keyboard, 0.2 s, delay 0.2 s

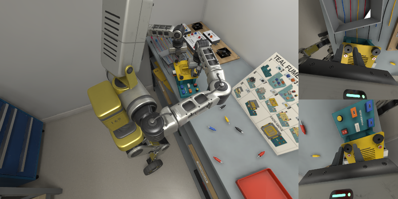R 225 685 627, 0 100 0, -100 0 -1, 30. L 122 684 770, 0 100 0, 100 0 1, 30. Base. Camera 1640, -9 83 55, 99 10 0

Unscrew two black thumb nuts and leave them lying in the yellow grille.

R> f1 e20 x30 L> e20 x30
